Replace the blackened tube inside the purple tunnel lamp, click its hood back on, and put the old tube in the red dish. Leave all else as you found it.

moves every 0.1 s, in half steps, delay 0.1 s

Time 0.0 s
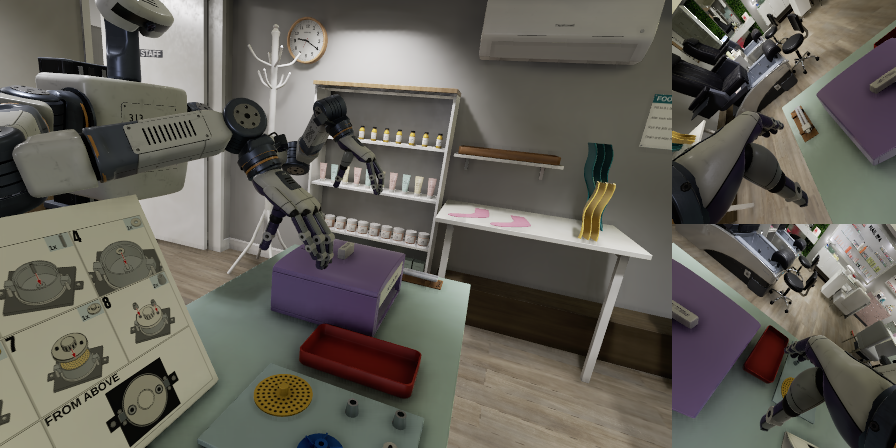C516 R490557400500600500593500462096t515488623i521606624m504606625r487607622l472604602e401527360 L521545503500600500407500538096t515512623i521394624m504394625r487393622l472396602e472539580

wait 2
Ri501500500r500489501l500498501
Ri502500500m501500500r500458494l502476507
Rm502500500r502437467l506446496
Rm502500500r503451448l507440468
Ri501500500r502479458l504464455
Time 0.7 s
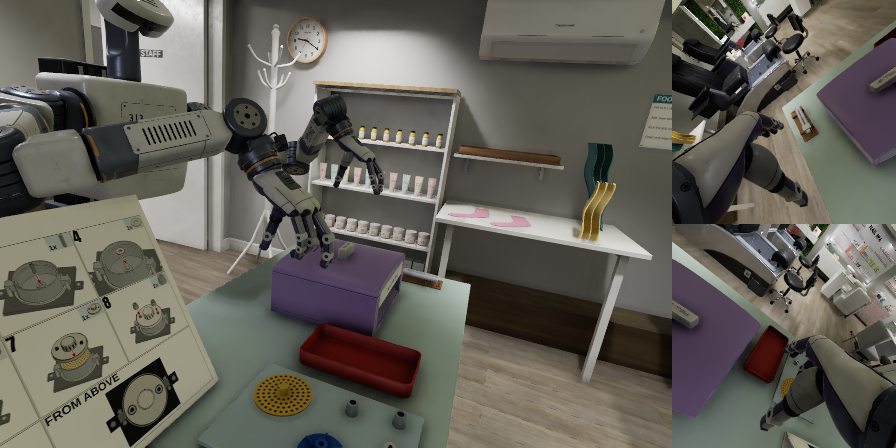C516 R490557400500600500593500462096t515488623i523606624m506606625r489542589l477548596e401527360 L521545504500600500407500538096t515512623i521394624m504394625r487393622l472396602e472539580

Rl501490466
Rl500500487
Rr500501495l501500495
Rr500501496l500501497 Lm500502500
Li498500500m500519499r500511501l500502501
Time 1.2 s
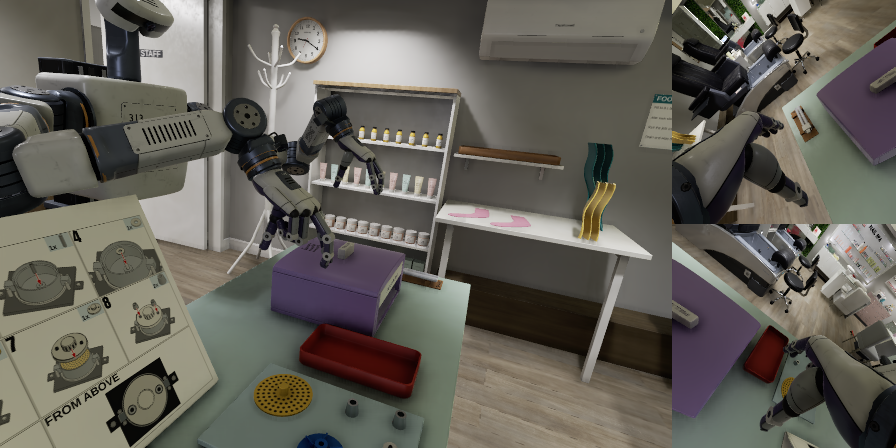C516 R490557400500600500593500462096t515488623i524605624m506606625r490540568l479538561e401527360 L521545503500600500407500538096t515512623i521394624m504394625r487393622l472396602e472539580

Rl500501499 Li496500500m500544485r500542494l502524507
Li495500500m501554462r502563467l506554496
Lm502539457r503549448l507560468
Li498500500m502516471r502521458l505536455
Ll501510466
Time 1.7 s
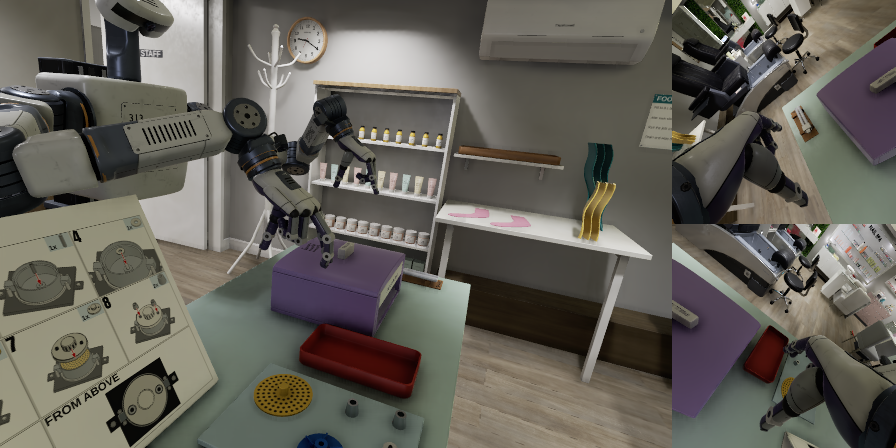C516 R490557400500600500593500462096t515488623i524605624m506606625r490540566l478539560e401527360 L521545503500600500407500538071t515512623i516396624m506456581r490460574l479462576e472539580

Lm500501494
Lm500500495r500500498l500498495
Lr500500498l500499497 B500504500
Lr500500498l501500498 B500513500
Lr500500498 B500527500
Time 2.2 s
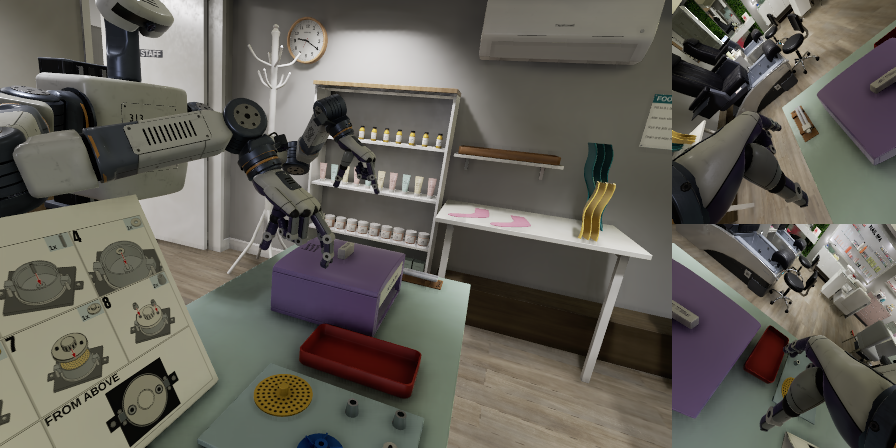C516 R491557401500600500593500462096t515488623i524605624m506606625r490540566l478539560e402527362 L522545505500600500407500538072t515512623i515394624m506456574r490461568l478461560e473539582

B500541500
B500552499
Lr500499499 B500559499
B500564499
B500565500
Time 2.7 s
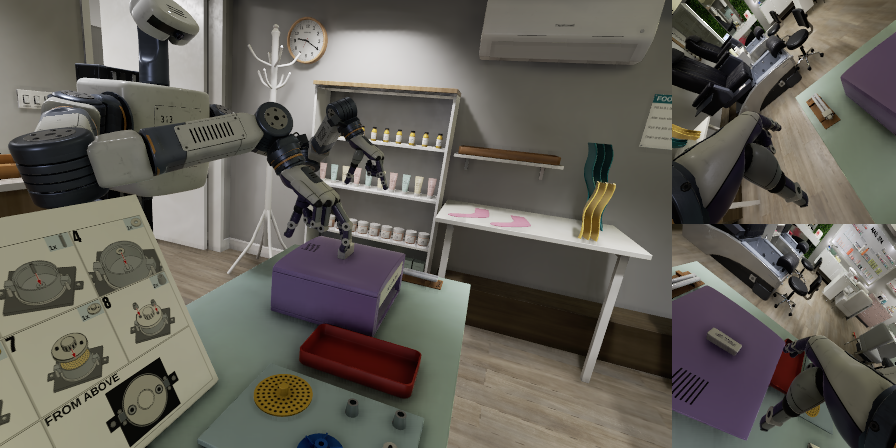C516 R500557423500600500592500462096t515488623i524605624m506606625r490540566l478539560e409527381 L531545527500600500408500538072t515512623i515394624m506456574r490460567l479461560e481539600

B500564500
B500560499
B500552499
B500542499
B500529500
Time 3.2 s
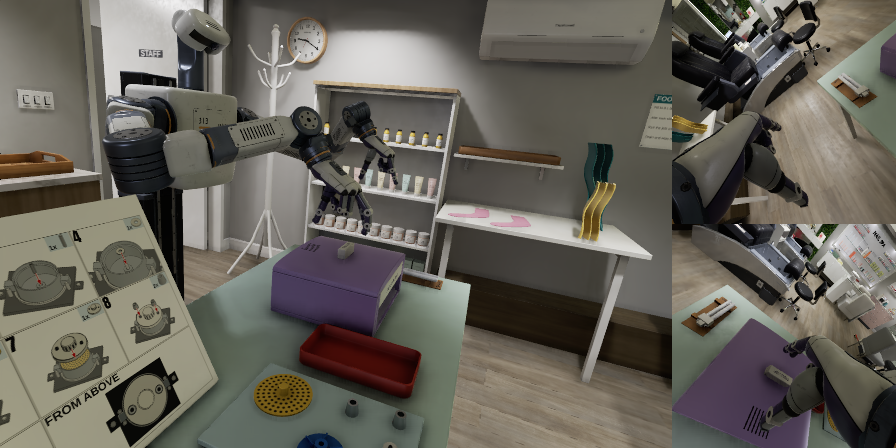C516 R512557453500600500592500462096t515488623i524605624m506606625r490540566l478539560e423527414 L544545557500600500408500538072t515512623i515394624m506456574r490460566l479461560e495539633

B500515500
hold
hold
hold
hold
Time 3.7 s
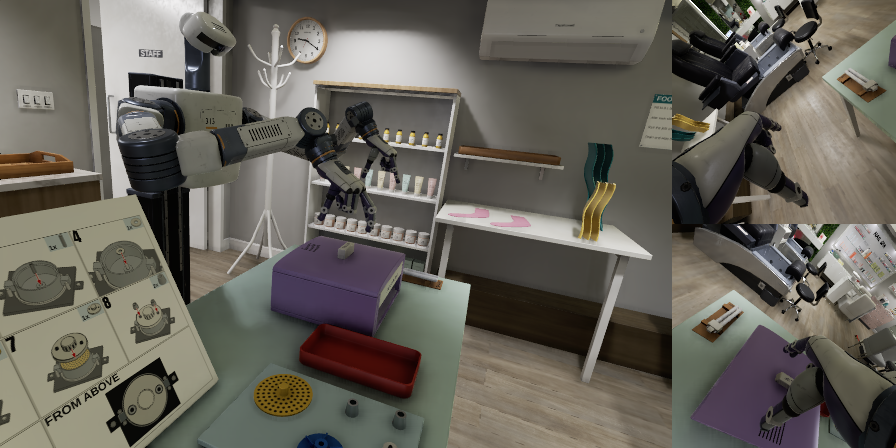C516 R513557455500600500592500462096t515488623i524605624m506606625r490540566l478539560e424527417 L544545559500600500408500538072t515512623i515394624m506456574r490460566l479461560e496539636

hold
R502500489t500506501i500491501m500493500 L500504503500506500500t500494502i500506502 B500500500
R504502471t500512501i500485501m500488500 L494506500500512500500t500488502i500511502
R505504454500498500500t500513501i500487500m500488500 L492510501500522500500t500489501i500512501
R508506448t500513500i500489500m500488500 L489514504500530500500t500489500i500511500
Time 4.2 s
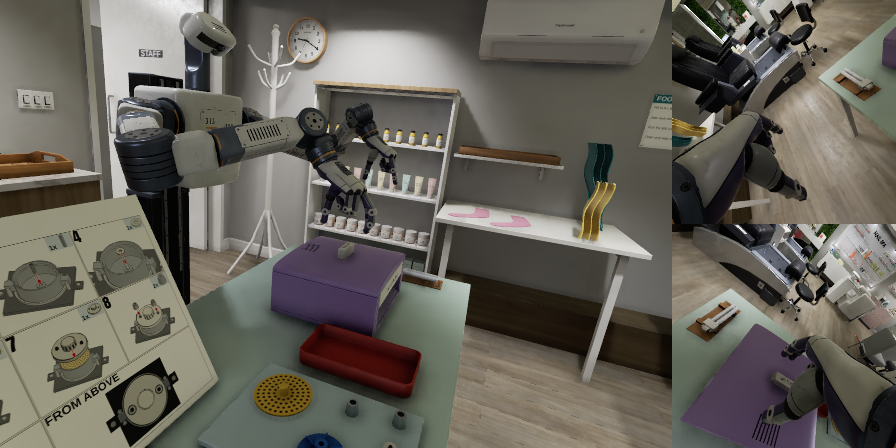C516 R514557451500600500593500462079t515499624i524591625m506595625r490540566l478539560e422526416 L544546559500600500411500546055t515502625i515406626m506456574r490460566l479461560e495539638

R507504453t500513500i500488500m500488500 L488520508500534500500t500491499i500510499
R505502467t500513500i500489500m500488500 L486522507500536500500t500490500i500511500
R502502483t500505500i500495500m500490500 L488520505500538500500t500489500i500512500
Rt500503500i500497500m500495500 L488520505499538502500t500489500i500505500
R501500498t500503500m500497500 L488520505499538502500t500491500i500505500
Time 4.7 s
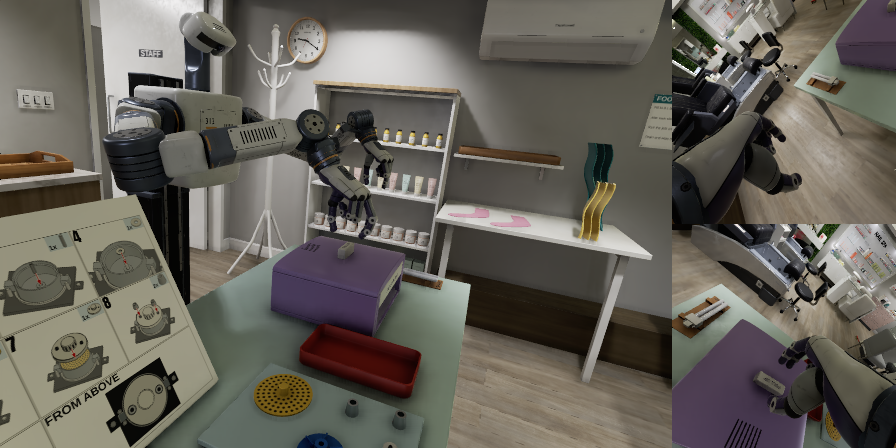C516 R515558443500600500593500463051t515513624i524579625m506579625r490540566l478539560e419526414 L541551561500600500430500572031t515486625i515422625m506456574r490460566l479461560e490540644

Rt500499500i500499500m500499500 L486520507500538500500t500499500i500505500r500500499
Rt500508499i500495499m500495499r500500499l501500499 L486520507500538500500t500490498i501517497m500500498r500500497l500499498
Rt500501500i500499500m500499500l501500500 L488520505500538500500t500496499i500505499m500500499r500500499l500499500
Rt500508499i500497500m500497499r500500499l500500499 L488520505499538502500t499500500i500496500m500500501r500500501
Rt500498500i500502500m500502500r500500501l500500501 L488520505499538502500t500504501i499492502l500500501
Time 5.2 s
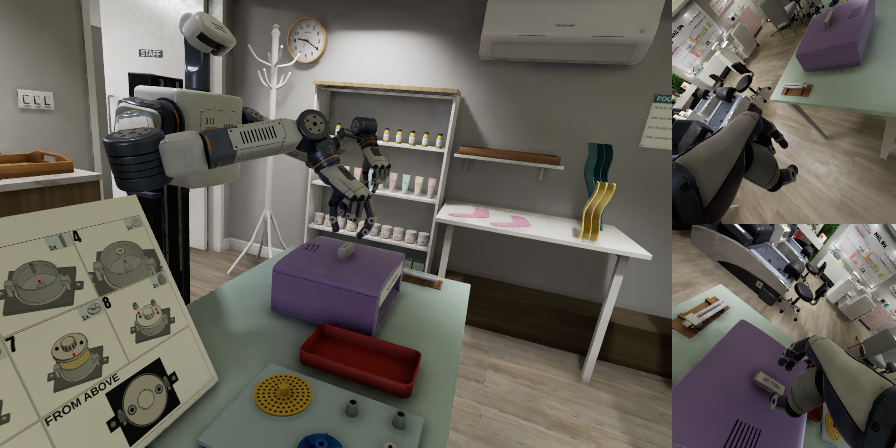C516 R515558443500600500593500463042t515518624i524575625m506576625r490540566l479539559e419526414 L537556562500600500458500591020t515478624i516430624m506456574r490460565l479460559e487541647

Ri500502500 L488520505500538500500m500500501
L488520505500538500500
L488520505500534500500
Rl500500499 L489518504500532500500
Rr500500499 L492514503500526500500
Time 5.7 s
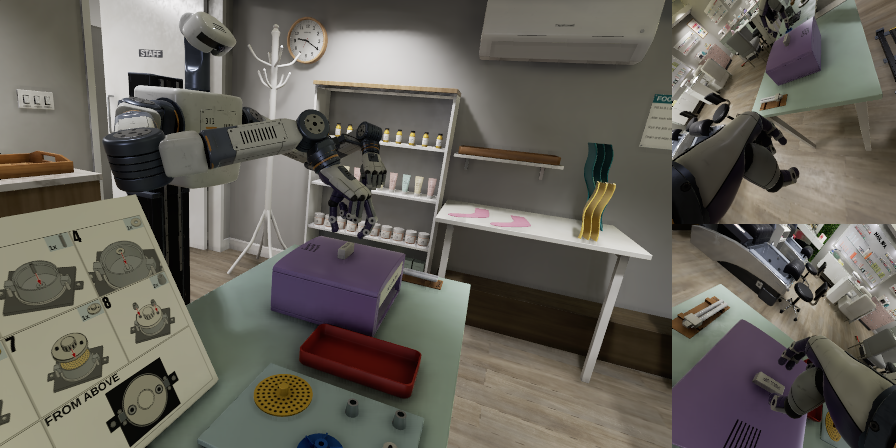C516 R515558443500600500593500463046t515516624i524577625m506577625r490540567l479539560e419526414 L534561564500600500488500599025t515481624i515426626m506456574r490460566l479461560e487543647

L493508502500516500500
L496504502500508500500
hold
hold
hold
R500512500t500505500i500495500m500496500
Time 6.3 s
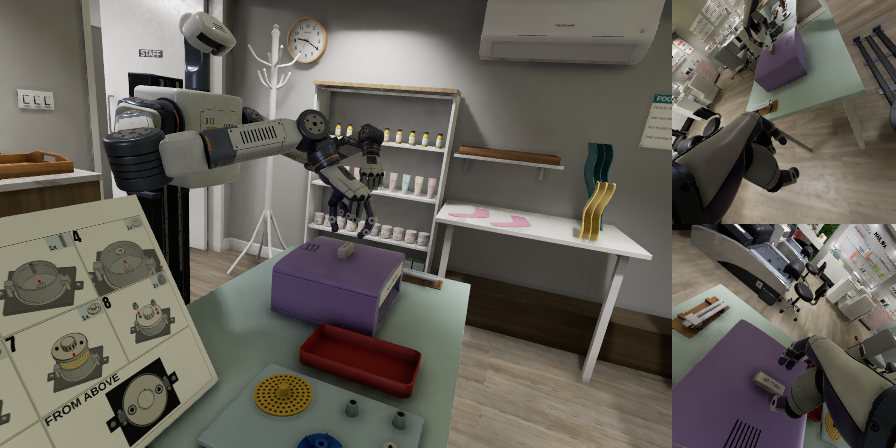C516 R515558443500600500593500463046t515516624i524577625m506577625r490540566l478539559e419526414 L533563564500600500497500600025t515481624i515426626m506456574r490460566l479461560e487544646

R500524500
R500536500i500495500m500496500
R500540500t500504500i500496500m500496500
R500536500i500496500m500496500
R498528499t500503500i500496500m500496500
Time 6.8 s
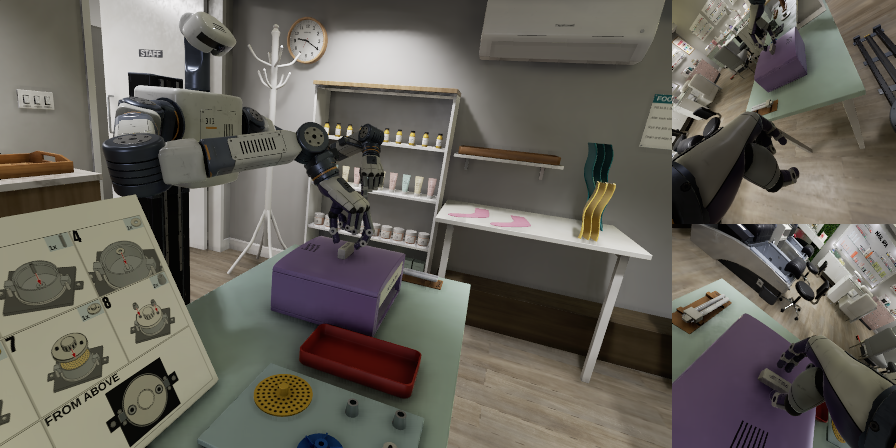C516 R515565443500600500593500463034t515522624i524570625m506571625r490540566l478539559e419529415 L533563564500600500497500600025t515481624i515426626m506456574r490460566l479461560e487544646

R500516500t500503500i500496500m500496500
R500506500t500503500i500496500m500496500
Rt500504500i500495500m500496500
Rt500504500i500495500m500496500
Rt500504500i500495500m500496500
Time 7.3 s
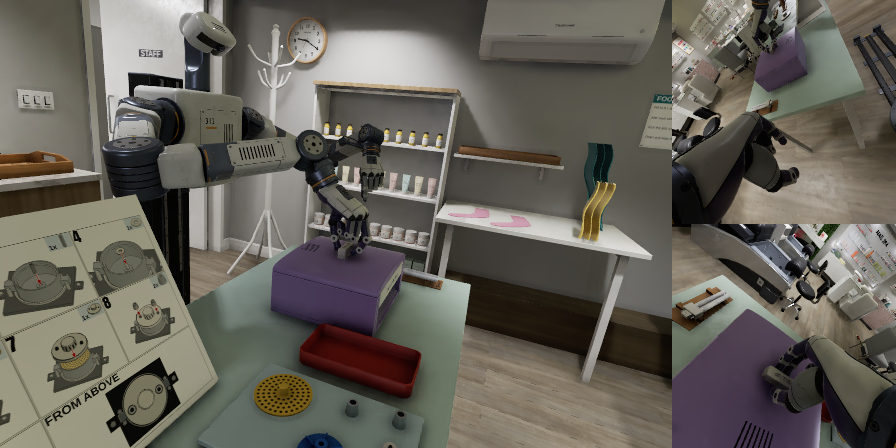C516 R515568443500600500593500463023t515527624i524563625m506565625r490540566l478539559e418531415 L533563564500600500497500600025t515481624i515426626m506456574r490460566l479461560e487544646

Rt500504500i500495500m500496500
Rt500504500i500500499m500496500
Rt500504500i500501499m500496500
Rt500505499i499495499m500498499
Rt501516494i498488497m500493496r500500498l501500498
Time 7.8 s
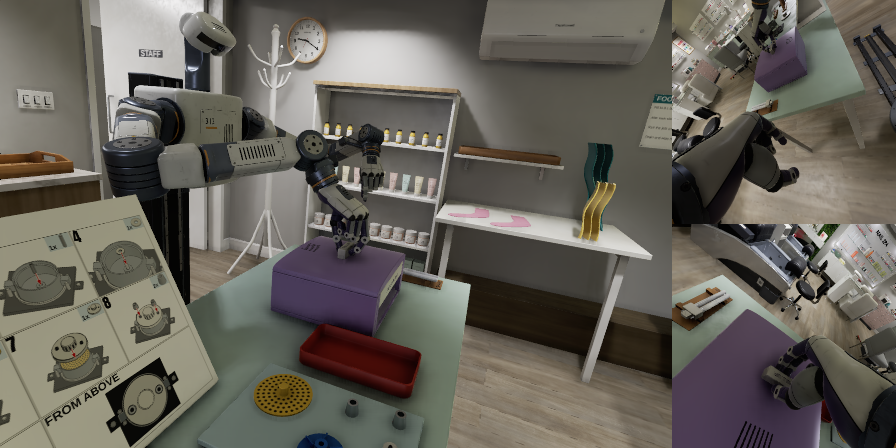C516 R515568443500600500593500463015t515531624i524562625m506561626r490540566l478539559e418531415 L533563564500600500496500600025t515481624i515426626m506456574r490460566l479461560e487544646

R500492500t503526489i497484495m499487493r500500497
R500482500t503528488i497484494m499486493r500500497l501500497
R500466500t503528488i497483493m499486493r500500497
R500448500r500500497l501500498
R499430502r500500497l500500498
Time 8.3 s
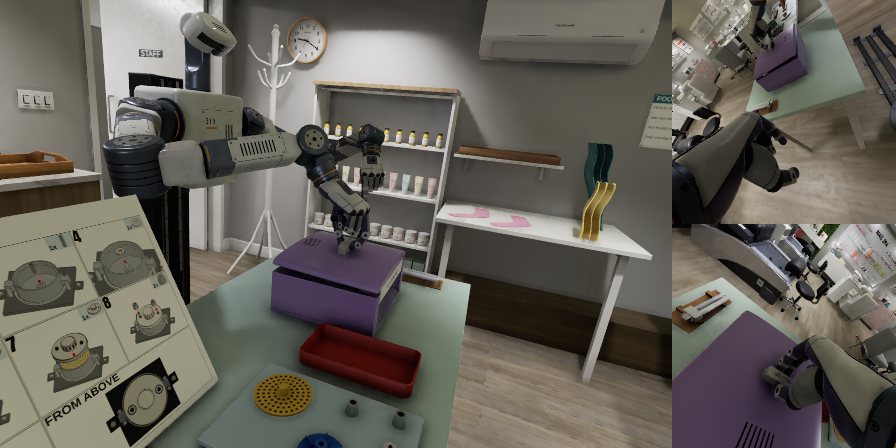C516 R515563443500600500593500463012t515533624i523560625m505560625r490540561l479539556e419528414 L533563564500600500497500600025t515481624i515426626m506456574r490460566l479461560e487544646

R499412502i498483494r500500497l500500498
R497392503
R491386508r500501498l500501498 L500500500
R483384514
R479384519
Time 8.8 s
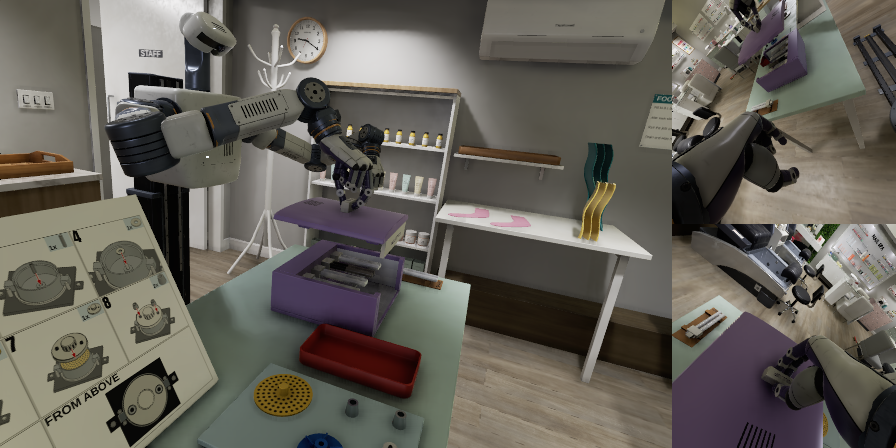C516 R513537445500600500593500463012t515533624i524559626m505560625r490540558l479540552e422517415 L533563564500600500497500600025t515481624i515426626m506456574r490460566l479461560e487544646

R476386522m500486494r500501498l500501499
R476392522
R475396520
R477400520r499502499l500501499
R481422516
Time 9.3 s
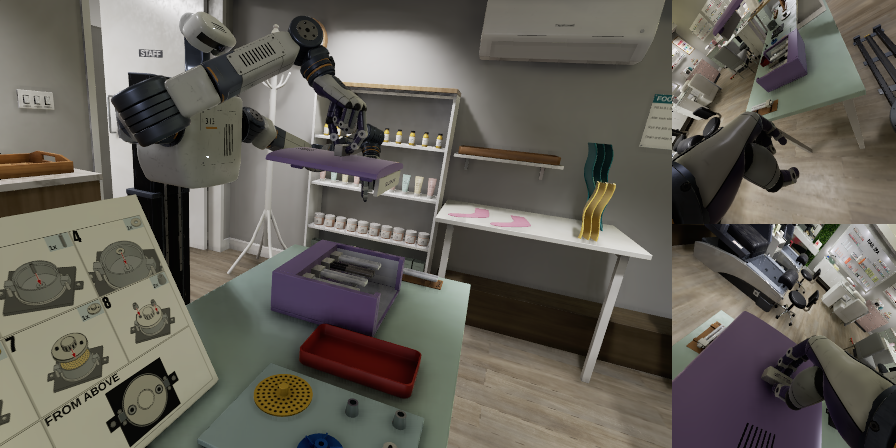C516 R507510450500600500593500463012t515533624i524559626m505560625r490542556l478542551e425503417 L533563564500600500497500600025t515481624i515426626m506456574r490460566l479461560e487544646

R488448511
R493476505
R499490502
hold
hold
hold
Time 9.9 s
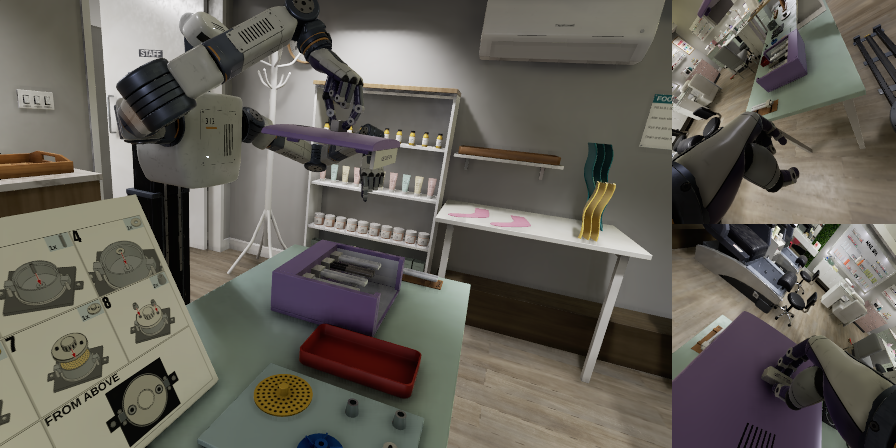C516 R505503451500600500593500463012t515533624i524559626m505560625r490543556l478542551e426499419 L533563564500600500497500600025t515481624i515426626m506456574r490460566l479461560e487544646

B500497497
B500488488
B500475475
Ri496483492 B500461462
B502450451
B504442443
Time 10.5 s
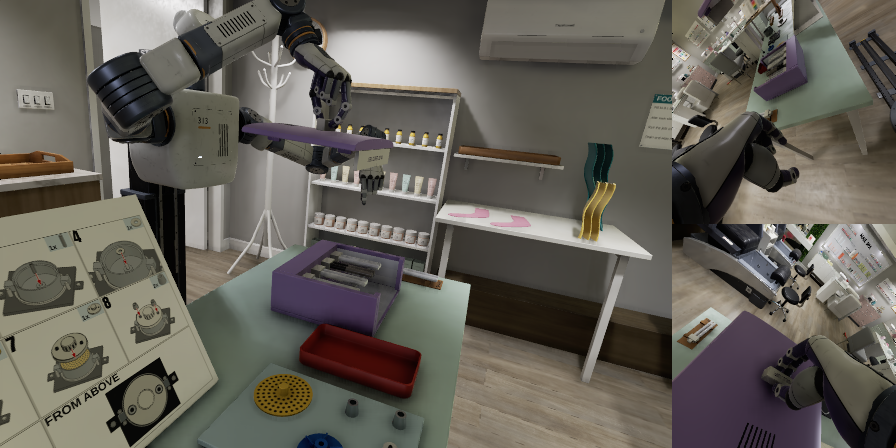C516 R493503432500600499589500455012t515533624i523559626m505560625r490543556l478542551e407499402 L530563542500600499505501600025t515481624i515426626m506456574r490460566l479461560e490544622

B506437438
B510435436
B513437437
B514442442
B514451450
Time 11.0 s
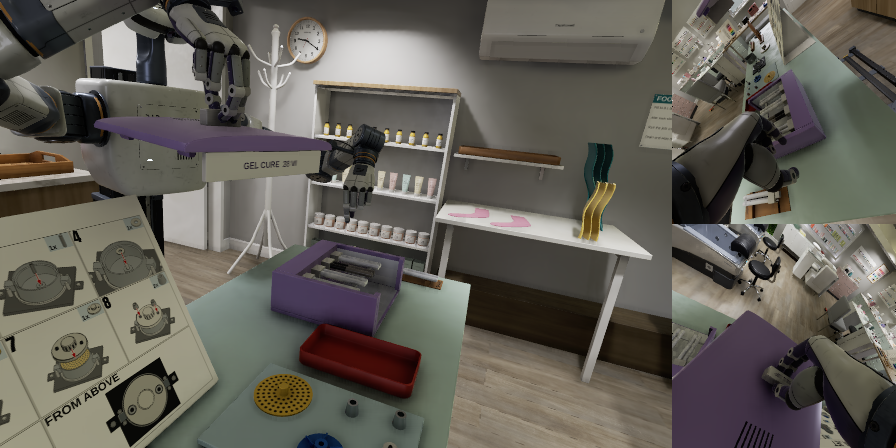C516 R454503379500600500577500437012t515533624i522560625m505560625r490543556l478542551e365499370 L514563478500600500527500596025t515481624i515426626m506456574r490460566l479461560e494544566

B513461459
B510473471
B506487485
L503500505499500502500
hold
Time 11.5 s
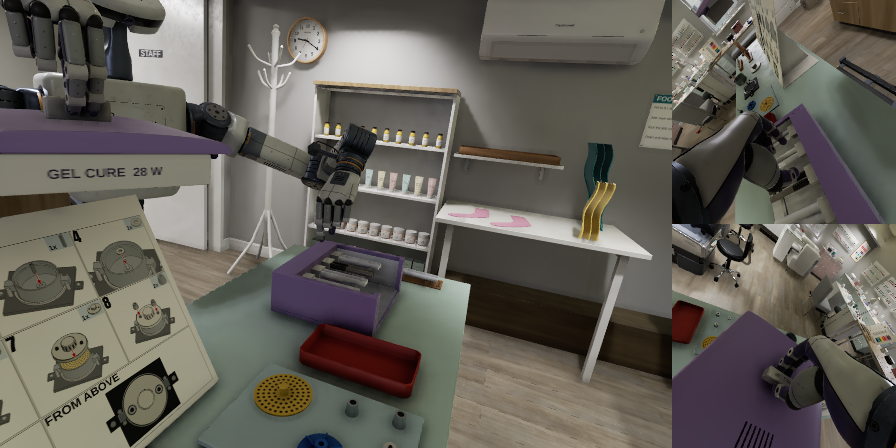C516 R433503355500600500570500429012t515533624i522560625m505560625r490543556l478542551e348499359 L503562447500600500537499593025t515481624i515426626m506456574r490460566l479461560e495544542

hold
hold
hold
hold
hold
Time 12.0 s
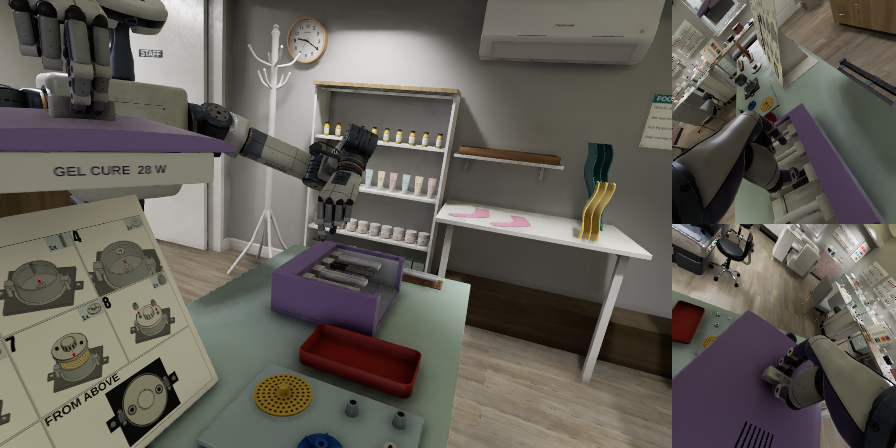C516 R434503357500600500570500429012t515533624i522560625m505560625r490543556l478542551e348499359 L504562449500600500537500593025t515481624i515426626m506456574r490460566l479461560e495544543

hold
hold
Rt503527489 L500500500
L502504501
L504518511
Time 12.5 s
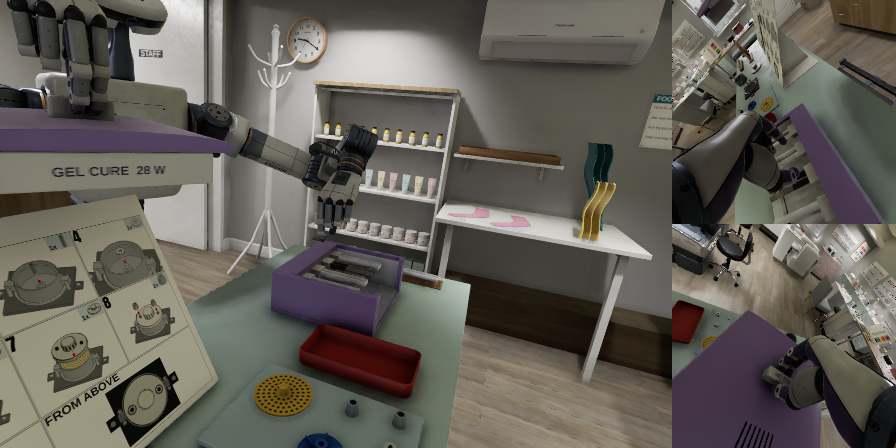C516 R434503357500600500570500429012t515533624i522560625m505560625r490543556l478542551e348499359 L504563449500600500537500593025t515481624i515426626m506456574r490460566l479461560e494544543

L507534519
L510548525500502500500
L510554522
L507554514
L502550507
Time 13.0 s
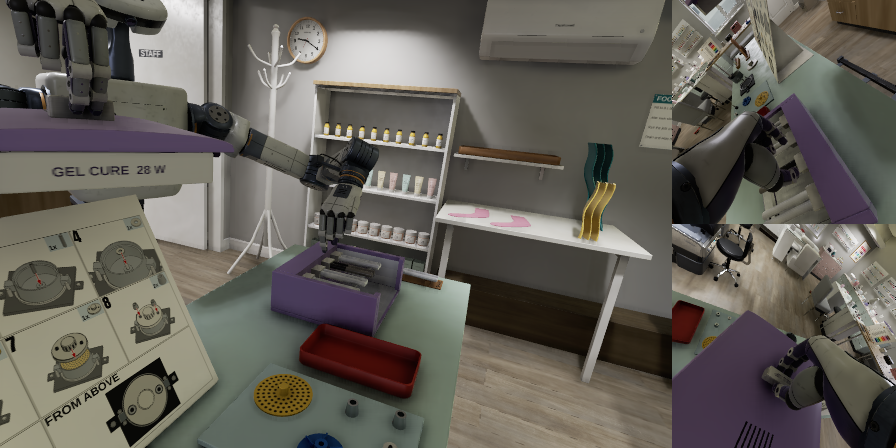C516 R434503357500600500570500429012t515533624i522560625m505560625r490543556l478542551e348499359 L506573453500600500538500593025t515481624i515426626m506456574r490460566l479461560e492546549

L500542503
L502534501
L500520500
hold
hold
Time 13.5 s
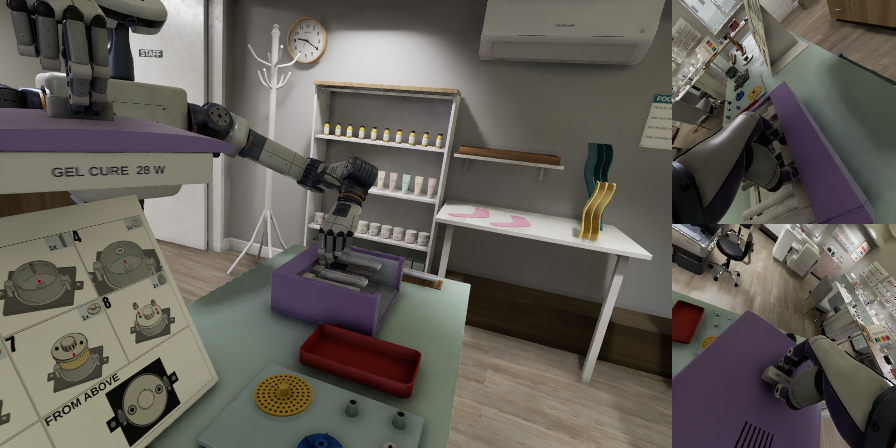C516 R434503357500600500570500429012t515533624i522560625m505560625r490543556l478542551e348499359 L506581454500600500538500593023t515480624i515426626m506456574r490460566l479461560e490548550

Lt500499500i500503499
Lt500495500i500507500
Lt500495500i500506500
Lt500495500i500505500
Lt500496500i500500499
Lt500494499i501509498m500500499r500500499
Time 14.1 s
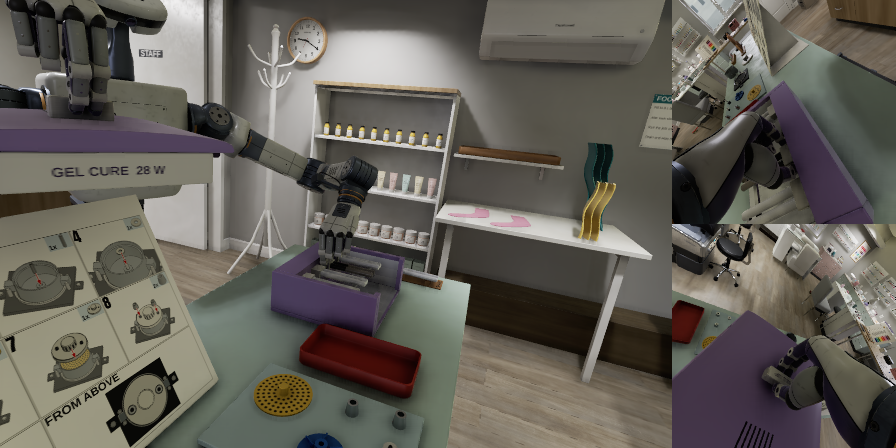C516 R434503357500600500570500429012t515533624i522560625m505560625r490543556l478542551e348499359 L506581454500600500538500593016t515475625i515431625m506456574r490460566l479461560e490548550

Lt501483495i502520494m500500497r500500497l500500498
Rt502527489 L500500500t502474491i504529490l501500497
Lt503473490i505529489m500500497r500500497
L506500500t503473490m500500497r500500497l501499498
L514500496m500500497r500500497l501500498
L517500493t500474491m500500497r500500497l500500498
L522498493i499529489m500500497r500500497l500500498
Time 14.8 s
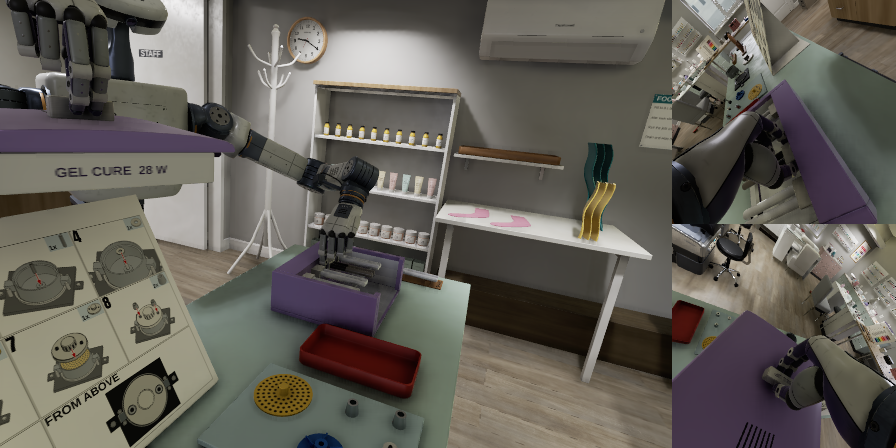C516 R434503357500600500570500429012t514533624i522559625m505560625r490543556l478542551e348499359 L508581453499600500538500593014t519473624i521433626m506456569r490460561l479460555e491548548

L519486493
L511466496t505474491m500500497r500499498l500499498
L504440490
L500420479
L499430449t502473490i504525490m500499498r500499498l500499498
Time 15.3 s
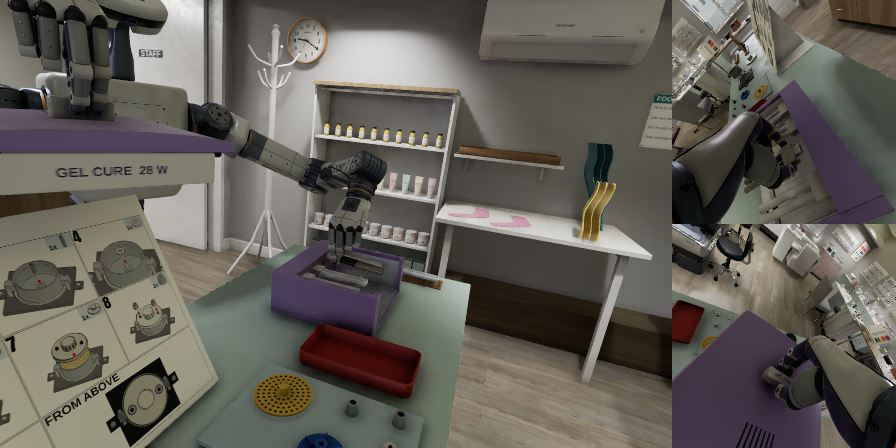C516 R434503357500600500570500429012t514533624i522559625m505560625r490543556l478542551e348499359 L511573451500600500538500593012t517473624i515436625m507456564r490459558l478459552e493546543

L502458415
L502486391501502498500
L503496384r499498499
L502500385
L500500387
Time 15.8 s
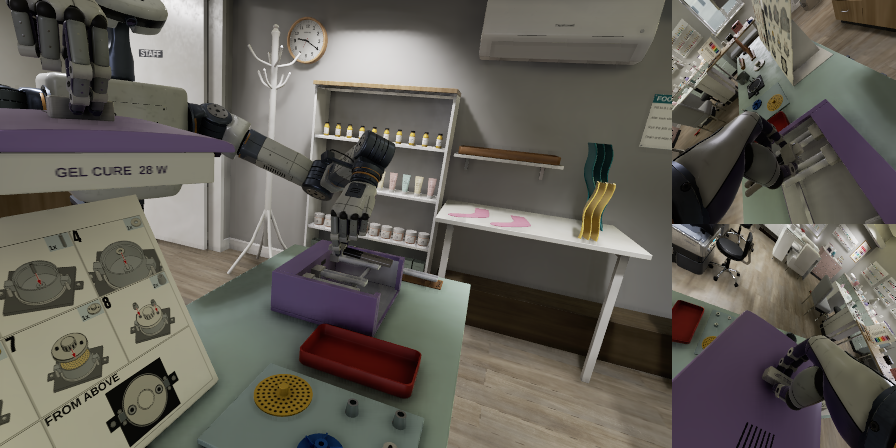C516 R434503357500600500570500429012t514533624i522559625m505560625r490543556l478542551e348499359 L512565428500600501538499592012t517473624i515435625m507455563r490458556l478458551e497546516

L500500387
L502500385
L502510388
L503526396
L502552422
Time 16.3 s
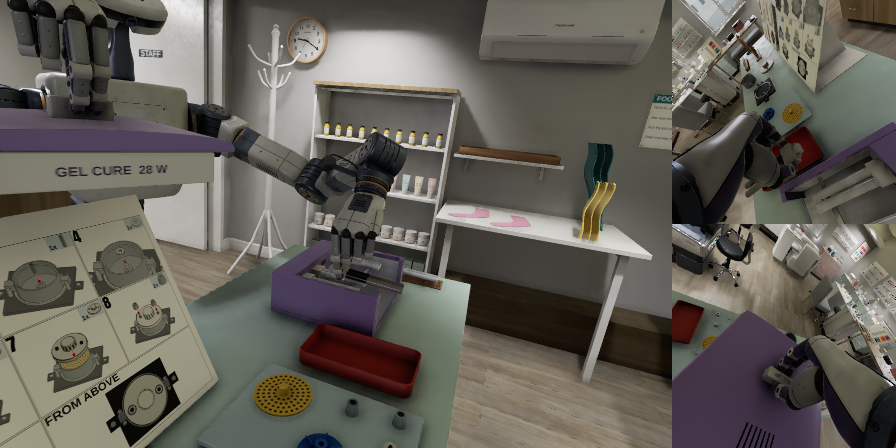C516 R434503357500600500570500429012t514533624i522559625m505560625r490543556l478542551e348499359 L512567399500600501539499592012t517473624i515435625m507455563r490457555l478458551e492541488

L500578457t500474491
L502582486
L503564500
L502536501497500500500
L499516502
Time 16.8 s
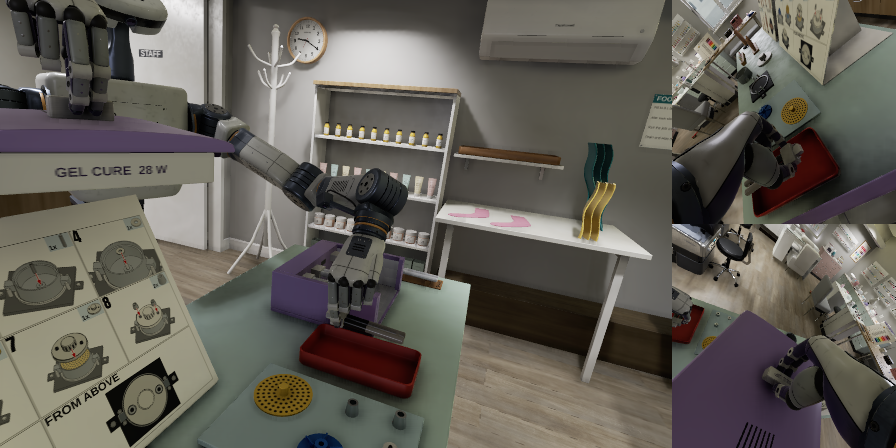C516 R434503357500600500570500429012t514533624i522559625m505560625r490543556l478542551e348499359 L512583391500600500539499592012t515473624i515435625m507455563r490457555l478458551e488546483

L500504500
hold
hold
L500516500
L500534500
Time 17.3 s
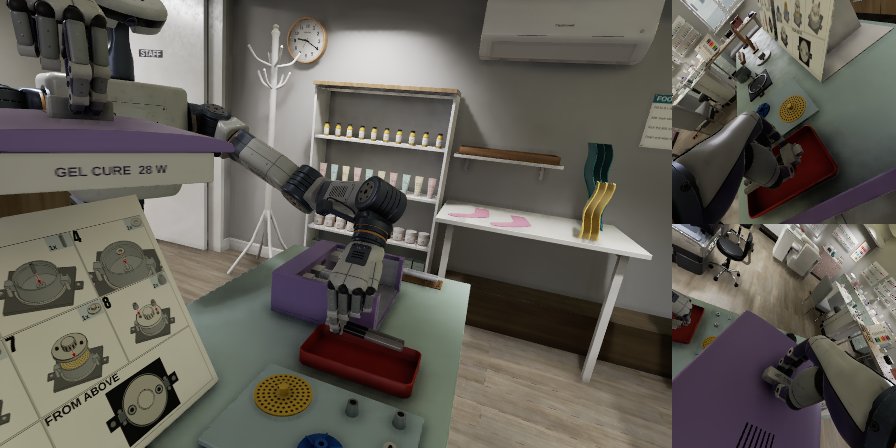C516 R434503357500600500570500429012t514533624i522559625m505560625r490543556l478542551e348499359 L512584391500600500539500592012t515473624i515436625m507455563r490457555l478458551e488547483

L499546502e496512502
L500546500
L502542501
L499532502t503473490
L500516500
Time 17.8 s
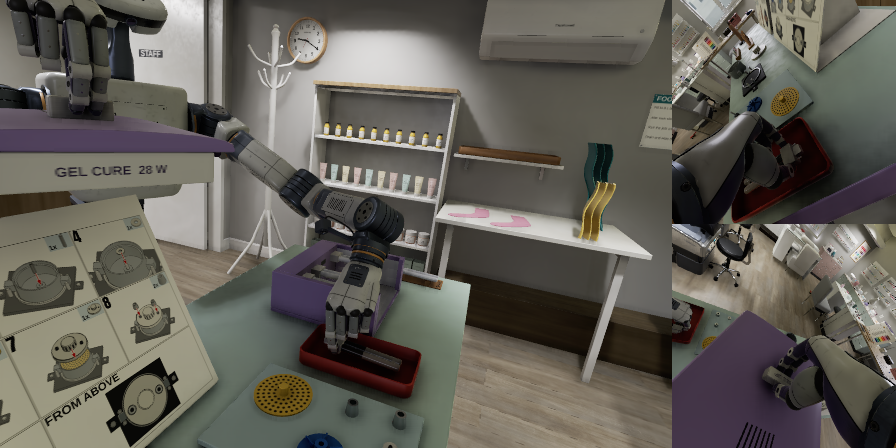C516 R434503357500600500570500429012t514533624i522559625m505560625r490543556l478542551e348499359 L512595391500600500539500592012t514473624i515435625m507455563r490457555l478458551e486550483

L500506500
hold
hold
Lt502486496i502513496
Lt500501500i500501500
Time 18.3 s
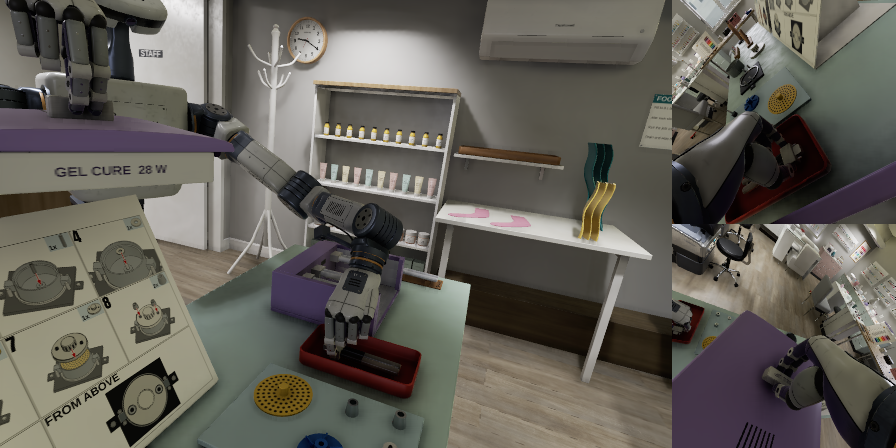C516 R434503357500600500570500429012t514533624i522559625m505560625r490543556l478542551e348499359 L512596391500600500539500592012t514473624i515435625m507455563r490457555l478458551e486550483

Lt500502500i500498500
Lt500503500i500496500
Lt500506500i500493500m500501503r500501502l500501501
Lt501506500i500493500m500501506r500502506l501503503
Lt501503500i500496500m500500506r500501504l500501504
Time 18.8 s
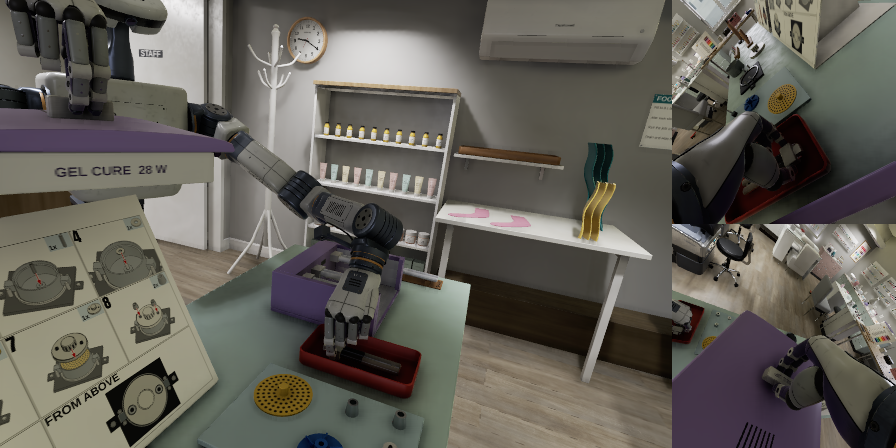C516 R434503357500600500570500429012t514533624i522559625m505560625r490543556l478542551e348499359 L512596391500600500539500592021t514479624i515429625m507456565r490458557l478459551e486550483

Li500499500m500500506r500503504l500501503
L500490500t500499500m500500505r500502504l501501505
L500474500m500500504l501501504
L500448500l501500504
L500422500r500500502
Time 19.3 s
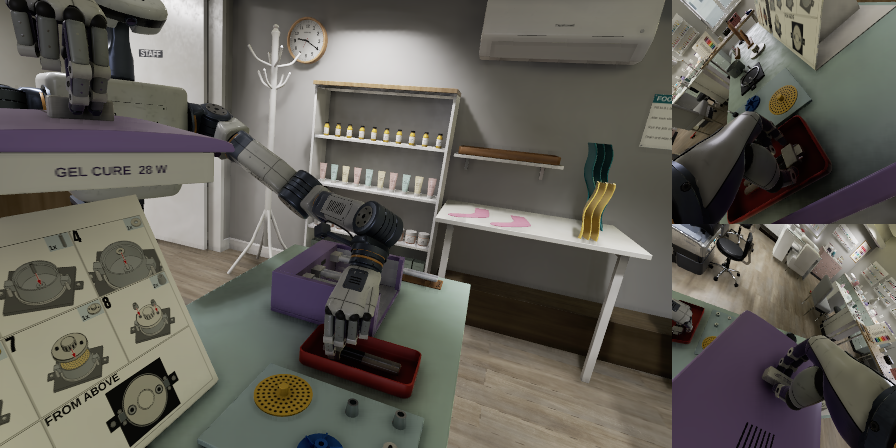C516 R434503357500600500570500429012t514533624i522559625m505560625r490543556l478542551e348499359 L512593391500600500539500592024t515480624i515426625m507456573r490461564l479461558e487549483

L502400504m500500501r500499502
L504392511
L512404532
L525428559
L537458585500502500500e532490567
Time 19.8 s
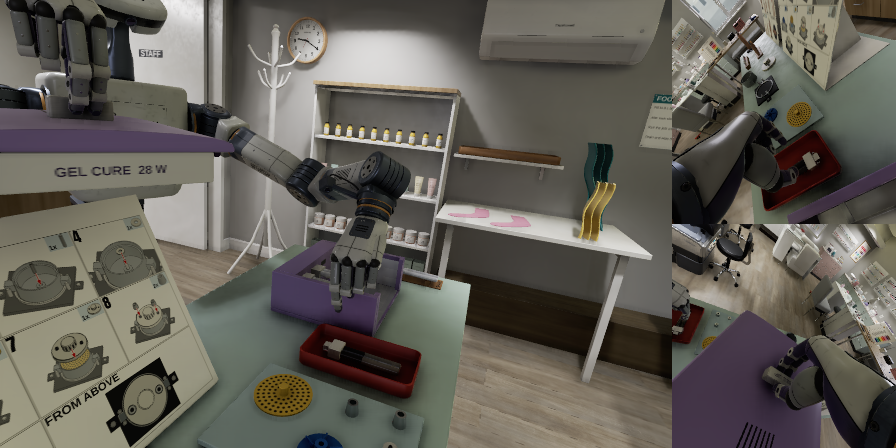C516 R434503357500600500570500429012t514533624i522559625m505560625r490543556l478542551e348499359 L514569395501600500538500592023t515480624i515426625m507456574r490460566l479461560e492541488

L544480599
Rt502526490 L546496603
L544502605502502501500
L544502602
L544500602502502501500
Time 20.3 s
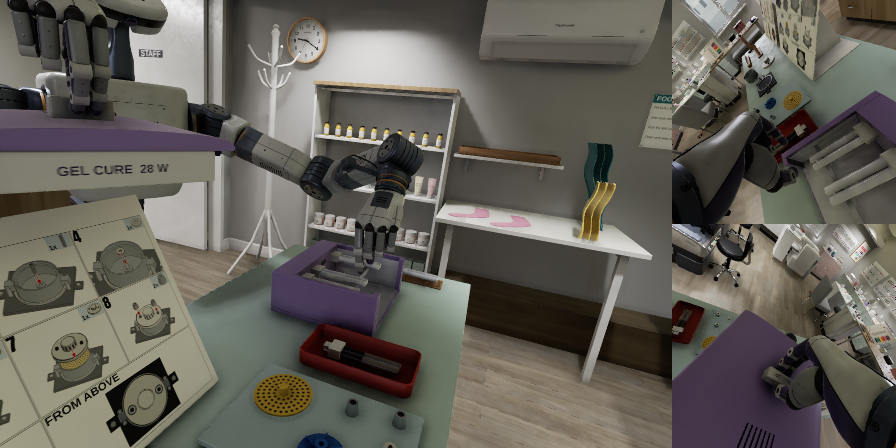C516 R434503357500600500570500429012t514532624i522559625m505560625r490543556l478542551e348499359 L525565420501600500540500592023t515480624i515426625m507456574r490460566l479461560e498542509

L546500603
L546500606500502500500
L544500605
L544500605502502501500
L546500603502502501500
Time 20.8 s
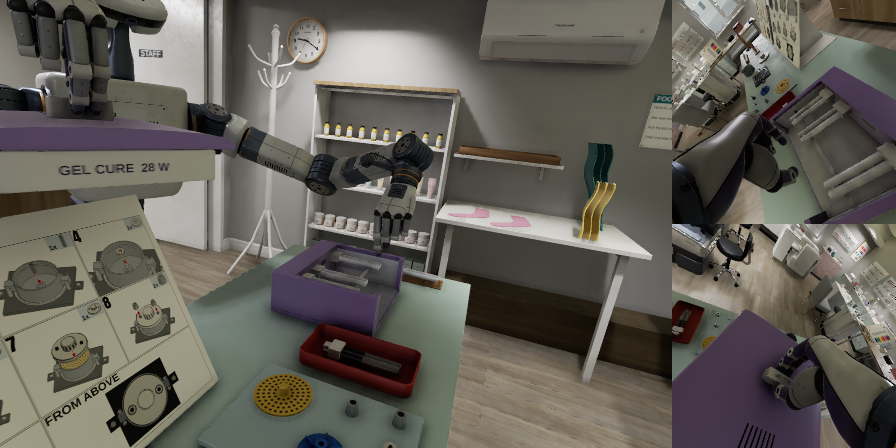C516 R434503357500600500570500429012t514532624i522559625m505559625r490543556l478542551e348499359 L536565446501600499541500591023t515480624i515426625m507456574r490460566l479461560e498541527

L546500603e498482557
L546500603500502500500e498478554
L546500603
L543508600500502500500
L542520598
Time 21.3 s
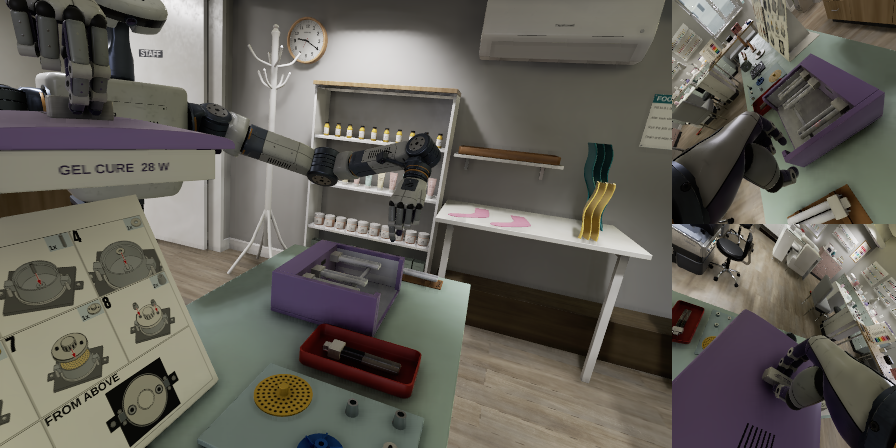C516 R434503357500600500570500429012t514532624i522559625m505559625r490543556l478542551e348499359 L548565473500600499542501591023t515480624i515426625m507456574r490460566l479461560e498537539

L532544576
L519570543
L507580517
L502564504
Rt504527489i499483493m500487493 L500536500
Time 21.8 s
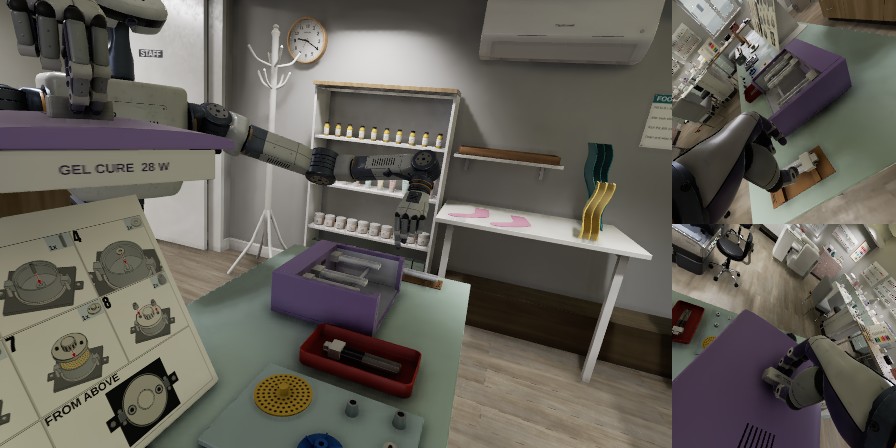C516 R434503357500600500570500429012t514532624i522559625m505559625r490543556l478542551e348499359 L554580486500600499543501590023t515480624i515426625m507456574r490460566l479461560e496540542

L498514499
Ri498484494
Ri497487495
L500500500
L500502500
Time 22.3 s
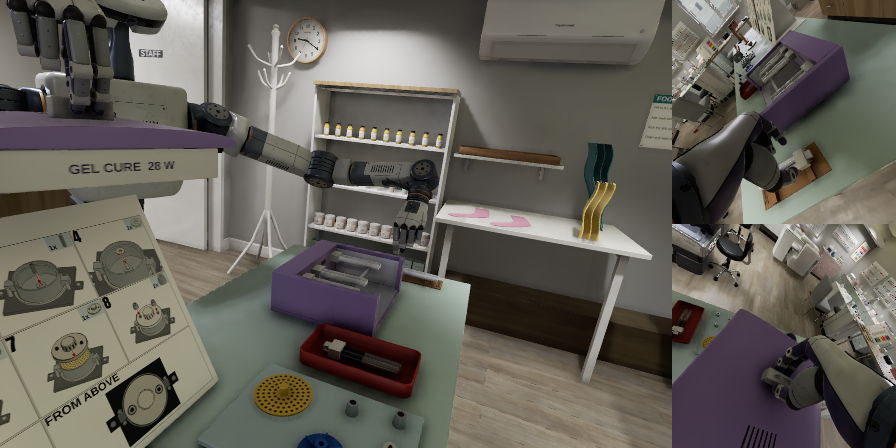C516 R434503357500600500570500429012t514532624i525558625m506560625r490543556l478542551e348499359 L553583486500600499543500590023t515480624i515426625m507456574r490460566l479461560e496541542

L500514500
L500528500
L502540501
L502542501
L500538500
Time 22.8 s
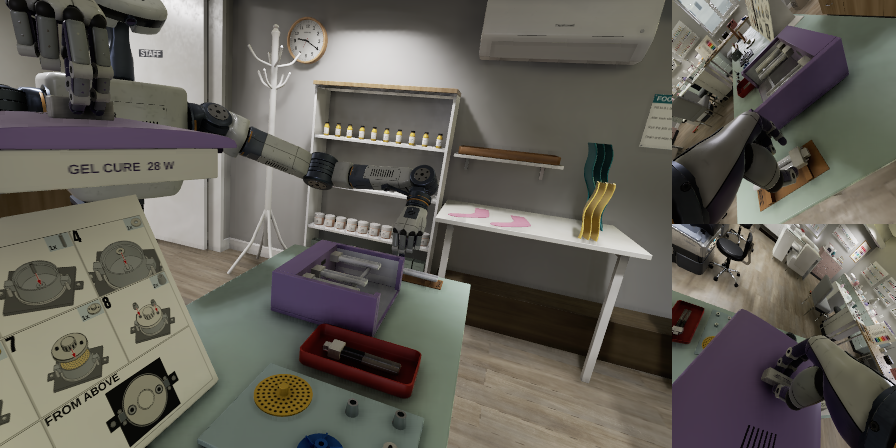C516 R434503357500600500570500429012t514532624i525558625m506560625r490543556l478542551e348499359 L554589486500600500543500590023t515480624i515426625m507456574r490460566l479461560e495543541

L497530500
Rt505527489i496486494m499486493 L499518502
hold
hold
Ri498484494m500488494
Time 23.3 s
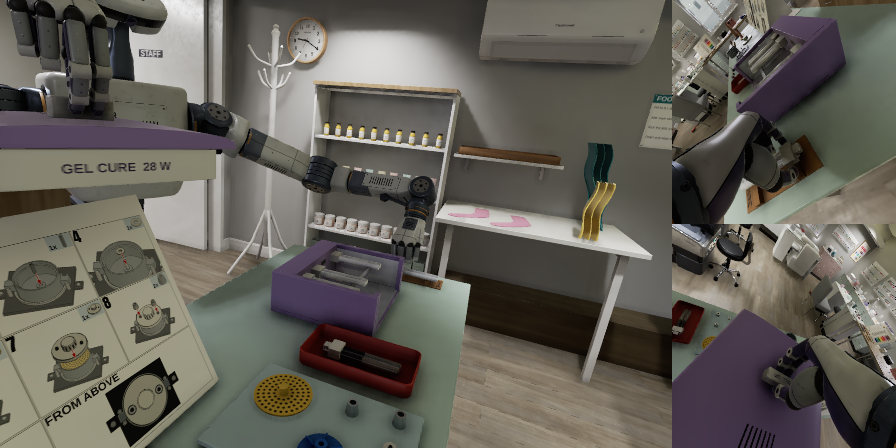C516 R434503357500600500570500429012t515532624i523559625m505559625r490543556l478542551e348499359 L554594486500600499543500590023t515480624i515426625m507456574r490460566l479461560e495545541

hold
Lt500496500i500505500
hold
Lt500496500i500505500
Lt500501500i500501500
